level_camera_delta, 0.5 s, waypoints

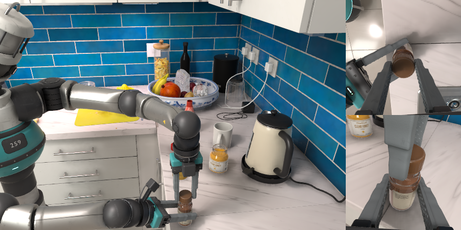R 44 610 575, 80 41 44, 49 -1 -87, 42. L 36 547 572, 1 100 -1, 98 -1 18, 38. Camera 1562, 0 45 89, 100 0 0

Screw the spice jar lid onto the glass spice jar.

R500500500500500500491 L500505500501528500462
